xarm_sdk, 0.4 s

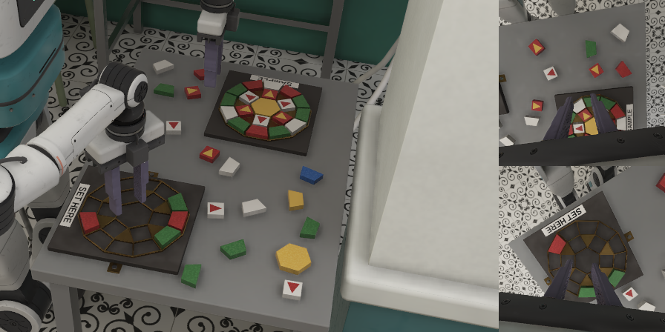R 348 -195 911, 0 1 -100, 62 78 0, 41. L 424 165 951, 0 0 -100, 0 100 0, 37. Base. Camera 655 -1116 1896, -8 73 -68, 98 18 8
right.set_servo_cartesian([348.4, -195.3, 911.2, 179.8, -0.3, 141.4])
right.set_gripper_position(273)
left.set_servo_cartesian([424.0, 164.7, 950.5, 179.9, 0.0, -180.0])
left.set_gripper_position(247)
base.move(0.0, 0.0, 0.0)

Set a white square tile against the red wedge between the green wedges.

right.set_servo_cartesian([448.6, -150.8, 906.9, 180.0, 0.0, 175.3])
left.set_servo_cartesian([423.8, 164.6, 950.5, 180.0, 0.0, -180.0])
